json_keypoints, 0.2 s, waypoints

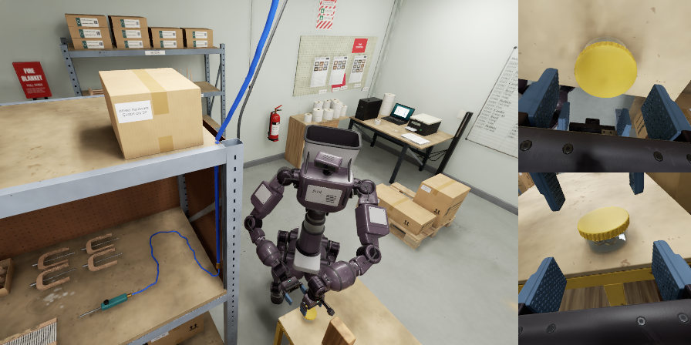R 603 -50 807, 73 68 -7, 68 -73 -2, 94. L 671 15 856, 0 1 -100, 67 -74 0, 90. Camera 1471 -147 2113, -83 -16 -54, -23 97 6
{"right": {"points": [515.4, -131.6, 815.8, 564.7, -8.6, 807.8, 641.8, -92.1, 806.0]}, "left": {"points": [671.0, 14.6, 976.0, 708.5, -25.1, 855.9, 634.4, 55.9, 856.1]}}

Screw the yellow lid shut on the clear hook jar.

{"right": {"points": [497.3, -144.2, 832.2, 546.0, -21.8, 815.8, 622.9, -105.3, 813.8]}, "left": {"points": [658.9, 20.7, 1012.0, 699.7, -15.6, 891.9, 618.8, 58.6, 892.1]}}
